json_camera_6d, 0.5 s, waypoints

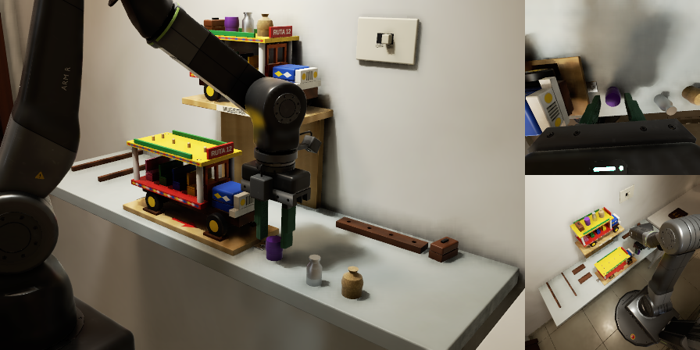R 20 102 903, -1 95 32, 75 22 -62, 43. Base. Camera 1222, 1 -95 -32
{"arm": {"position": [0.020, 0.102, 0.903], "rotation": [0.658, -0.232, 0.716, 0.753, 0.216, -0.622], "gripper": 0.043}, "base": [0.000, 0.000, 0.000]}

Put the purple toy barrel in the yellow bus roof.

{"arm": {"position": [0.020, 0.125, 0.911], "rotation": [0.658, -0.234, 0.716, 0.753, 0.215, -0.622], "gripper": 0.003}, "base": [0.000, 0.000, 0.000]}
